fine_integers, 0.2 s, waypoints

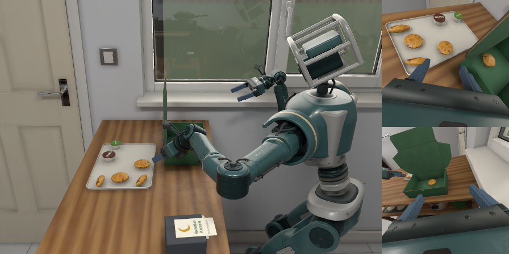R 451 -148 203, 66 65 -38, 71 -71 0, 110. L 473 357 96, 75 -5 -66, -3 -100 4, 73. Base. Camera -314 1252 765, 54 -73 -42, -80 -60 1
45076,-14816,20259,-21281,-8742,-14294,11000,47259,35713,9621,28177,-218,12739,7272,0,0,0

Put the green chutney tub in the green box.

45127,-14810,20232,-21297,-8738,-14289,11000,51149,39107,9762,27391,-1361,13399,7272,1,3,1
